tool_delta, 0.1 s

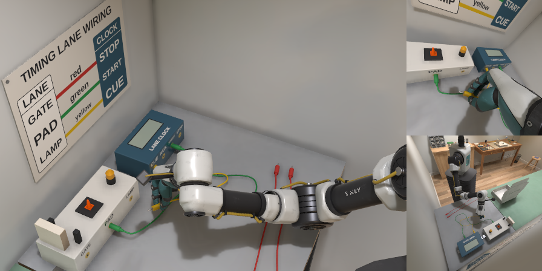R -96 958 791, -15 98 -12, -37 5 93, 5, tips 15 36 124, 24 55 126, 6 56 125, -10 42 56, -22 42 51. Base. Camera 1052, 0 68 73, 100 -1 0

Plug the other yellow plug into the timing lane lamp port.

R499508507505503511495t502518493i497488496m500492496r500499501l500500500 B500500500
